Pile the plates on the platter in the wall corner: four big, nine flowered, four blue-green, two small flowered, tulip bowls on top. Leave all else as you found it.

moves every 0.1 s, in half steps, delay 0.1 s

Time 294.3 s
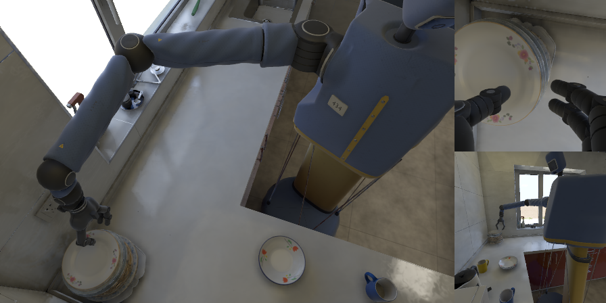C560 R377755313496598483520518596054t500461677i515537678m485538678e427646425

R578482478490474502500t500513500i500488500m500488500
R604480470488466500500t500504499i500497499m500497499
R618480464486464500500t500512496i500490497m500490497
R620486464484462498500t500503499i500498499m500498499
R622492468484460496500t500511497i500492498m500492498e500510522
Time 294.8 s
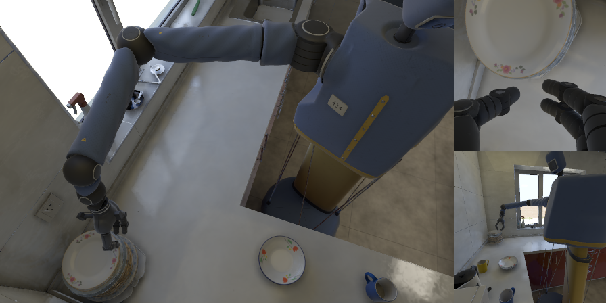C560 R403751305502596471491529595023t500478675i515523676m485524676e426646434

R624498472484460496500t500496502i500501502m500501502e500508520
R624502474484460494500t500502500i500499500m500499500
R624508478484458492500t500494502i500503502m500503502
R624514482484458492500
R624516484486458492500i500502501
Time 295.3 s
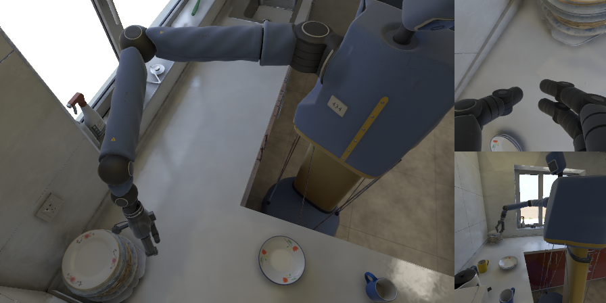C560 R433753299516591463462541583024t500477676i515523678m485524677e426648437

R624522488486458490500
R622528492486458488500e500530490
R620532496488458486500e500528480
R620534498488458486500
R620542502490460486500
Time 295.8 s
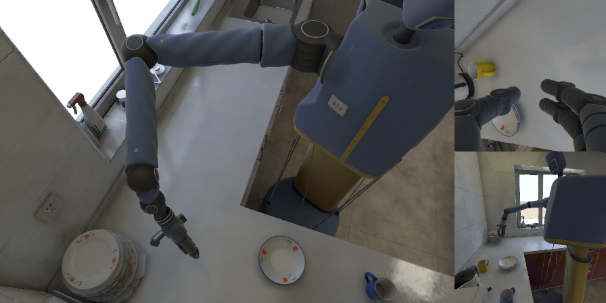C560 R469761296542583464437555555028t500475676i515524678m485525678e426657433

R616546504490460486500
R612554508492460484500
R608558510492460484500
R606562512494460484500
R600562514496462486500
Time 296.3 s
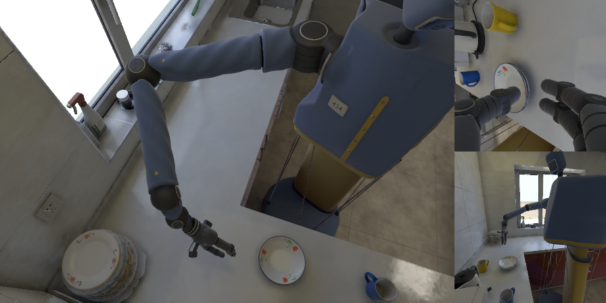C560 R497774299562575475431566528028t500475676i515524678m485525678e427666424

R578548510496472490500e512532446
R552532508498482492500e508516460
R526512506e504508478
R510502504e502508496
hold
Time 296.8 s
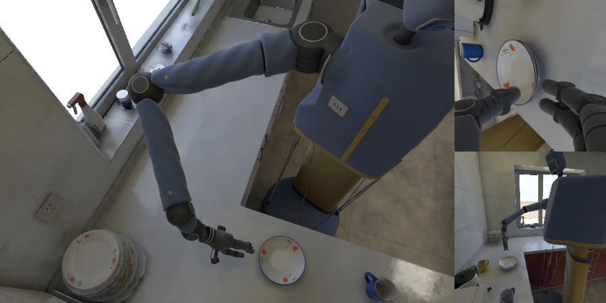C560 R512784301571569486432572513028t500475676i515524678m485525678e429673412

R502500500500498500500
hold
hold
hold
hold
